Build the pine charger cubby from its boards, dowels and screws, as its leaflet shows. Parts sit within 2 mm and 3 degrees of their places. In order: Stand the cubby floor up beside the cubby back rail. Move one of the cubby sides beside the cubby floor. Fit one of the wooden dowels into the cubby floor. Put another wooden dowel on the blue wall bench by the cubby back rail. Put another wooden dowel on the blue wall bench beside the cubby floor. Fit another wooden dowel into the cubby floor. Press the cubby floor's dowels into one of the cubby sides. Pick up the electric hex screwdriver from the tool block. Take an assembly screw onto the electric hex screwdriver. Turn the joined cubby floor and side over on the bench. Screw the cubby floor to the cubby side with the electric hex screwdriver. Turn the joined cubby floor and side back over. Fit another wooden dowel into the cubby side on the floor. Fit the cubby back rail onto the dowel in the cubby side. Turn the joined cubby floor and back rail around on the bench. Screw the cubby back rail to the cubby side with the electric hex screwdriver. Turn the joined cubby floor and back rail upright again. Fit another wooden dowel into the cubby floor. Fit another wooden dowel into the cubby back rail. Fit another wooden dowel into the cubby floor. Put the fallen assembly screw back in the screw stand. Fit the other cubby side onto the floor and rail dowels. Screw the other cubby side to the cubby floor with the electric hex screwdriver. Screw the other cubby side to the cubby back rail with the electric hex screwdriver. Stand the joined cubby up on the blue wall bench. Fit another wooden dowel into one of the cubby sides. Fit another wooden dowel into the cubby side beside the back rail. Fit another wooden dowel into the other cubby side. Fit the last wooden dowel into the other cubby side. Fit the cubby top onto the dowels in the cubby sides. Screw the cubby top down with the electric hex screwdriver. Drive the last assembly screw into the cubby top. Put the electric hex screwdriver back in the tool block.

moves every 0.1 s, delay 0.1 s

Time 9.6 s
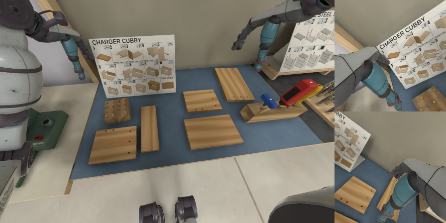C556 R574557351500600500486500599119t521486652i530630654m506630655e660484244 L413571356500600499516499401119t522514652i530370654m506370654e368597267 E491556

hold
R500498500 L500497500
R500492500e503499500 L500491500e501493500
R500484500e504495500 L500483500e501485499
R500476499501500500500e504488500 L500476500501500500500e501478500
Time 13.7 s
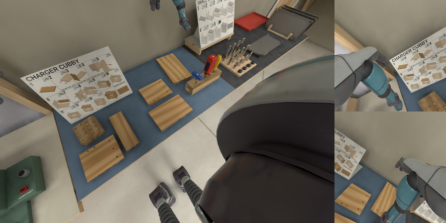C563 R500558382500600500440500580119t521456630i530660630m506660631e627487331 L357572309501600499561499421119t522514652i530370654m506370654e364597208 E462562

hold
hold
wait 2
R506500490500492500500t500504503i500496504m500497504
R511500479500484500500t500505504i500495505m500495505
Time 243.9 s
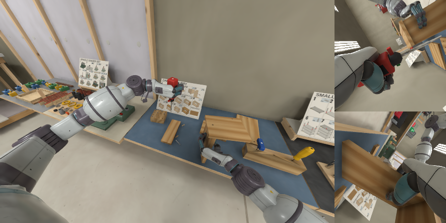C539 R558632351511500599401501511011t519539653i529571654m506571654e634621197 L518573395581505559441508580000t514446642i528461632m507457597e375595317 E522538

L462525533499493500500
L463525533500494500500
L463525533500494500500
L463524533500493501500
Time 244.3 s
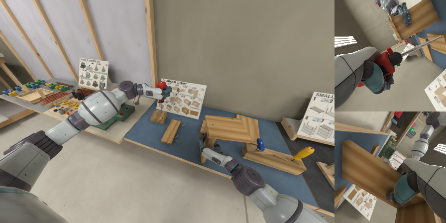C539 R558632351511500599401501511011t519539653i529571654m506571654e634621197 L502583409575504565434508575000t514446642i528461632m507457597e372599312 E522538

L463525533499493501500
L463523533499493501500
L463525533499493501500
Rt508540483 L462524534500493500500
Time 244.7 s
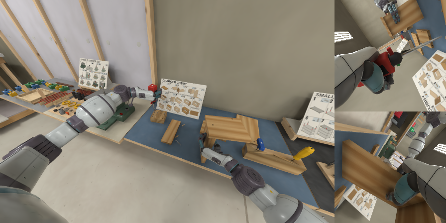C539 R558632351511500599401501511011t519539653i529571654m506571654e634621197 L487594423570505572428508569000t514446642i528461632m507457597e371601310 E522538

L462525534500493500500
L463524533499493501500
L472525526499494501500
L483526515
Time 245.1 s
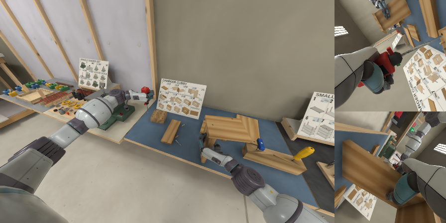C539 R558632351511500599401501511011t519539653i529571654m506571654e634621197 L471604437563504577423508563000t514446642i528461632m507457597e374604310 E522538

L493521506
hold
hold
L501498498500499501500
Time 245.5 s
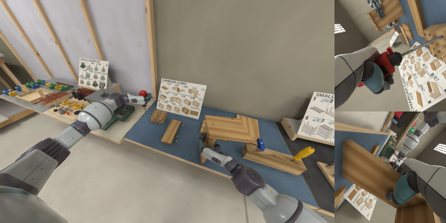C539 R558632351511500599401501511011t520539653i529571654m506571654e634621197 L466613442561504579421508561000t514446642i528461632m508457597e376607310 E522538

L500499499499499501500
hold
hold
L513501503
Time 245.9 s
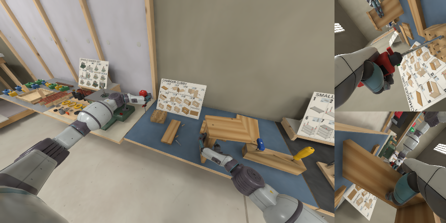C539 R558632351511500599401501511011t520539653i529571654m506571654e634621197 L466612442560505580420508560000t514446642i528461632m508457597e376607310 E522538

L525501506500500500500
L530504507
L524507506499500500500
Rt508540482i500475489m500488494 L515509503
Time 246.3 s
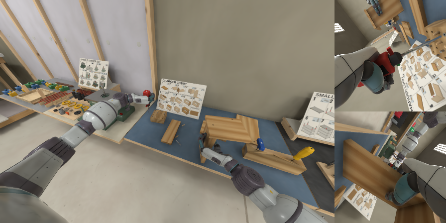C539 R558632351512500599401501512011t520539653i529571654m506570654e634621197 L474613444560504580420508560000t514446642i528461632m508457597e381608313 E522538

L509510501
Ri498476489m501489494 L503507500
R500503499500501500500i493479491m501490495
hold
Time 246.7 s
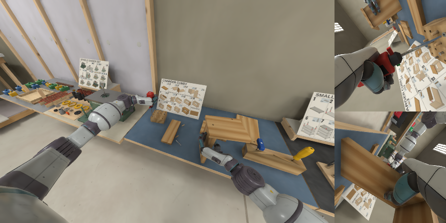C539 R558631351511500599401500511011t525538653i538570655m505570654e634622197 L478617445560504580420508560000t514446642i528461632m508457597e386610315 E522538

hold
Ri495477490
hold
Ri497475489
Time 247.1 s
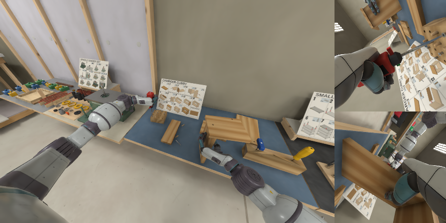C539 R558632351512500599401500512011t522539653i532571655m504571654e633622197 L478617445560504580420508560000t514446642i528461632m508457597e385610314 E522538

L500498500
Rt506539483i501474488
hold
hold
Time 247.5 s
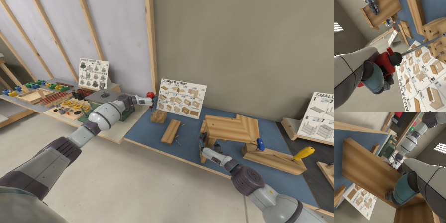C539 R558632351512500599401501512011t522539653i528571655m504571654e633622197 L478617445560504580420508560000t514446642i528461632m508457597e385610314 E522538

L499500500
Ri504473488 L499502499500500500500
L499503499
L500502499
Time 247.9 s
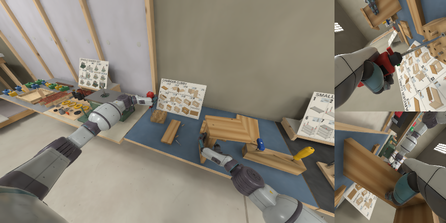C539 R558632351512500599401501512011t521539653i525571654m504571654e633622197 L478618445560504580420508560000t514446642i528461632m508457597e385611314 E522538

L500501500
Rt505539483 L500502500
L500503500
L500504499
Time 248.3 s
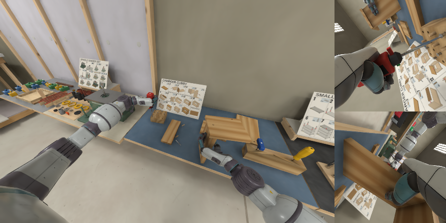C539 R558632351512500599401501512011t521539653i526571654m504571654e633622197 L478619445560504580420509560000t514446642i528461632m507457597e386611314 E522538

L500505499
L499506500
Rt504539483
L500504501
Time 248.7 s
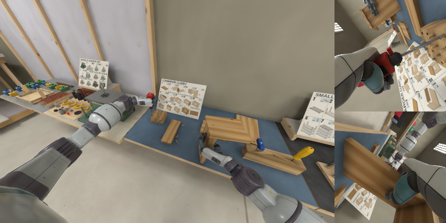C539 R558632351512500599401500512011t521539653i526571654m504571654e633622197 L478620445560505580420508560000t514446642i528461632m507457597e386611315 E522538

L500504500
hold
hold
L500502500
